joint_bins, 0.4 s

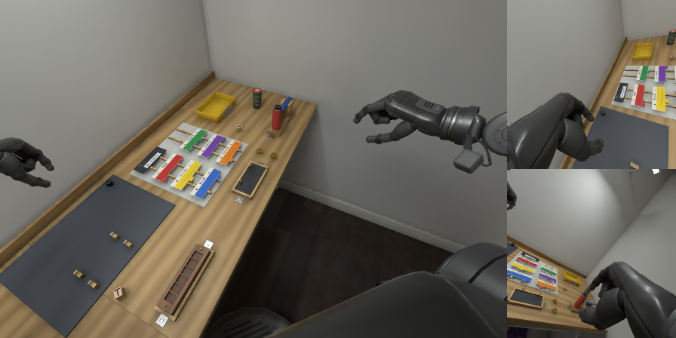R joints -36 51 56 126 99 -51 -26, 352 -400 332, 52 25 -82, 74 35 57, 22, tips 15 21 125, 15 72 126, 6 44 74, -10 40 66, -21 39 59. L joints 80 66 -80 99 75 -53 41, 531 302 261, 0 -26 -97, -100 0 0, 20, tips 15 -22 124, 15 -72 126, 6 -43 74, -10 -40 66, -21 -39 59. Torso joints 380. Base. Head -20 50. Camera 65 -29 668, 60 -22 -77, -34 -94 0

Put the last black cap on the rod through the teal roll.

128 128 128 128 128 128 128 57 128 128 128 128 128 128 128 128 128 128 128 128 128 128 128 128 128 128 128 128 128 128 54 128 128 128 128 128 128 128 128 128 128 128 128 128 128 128 128 131 120 118 128 128
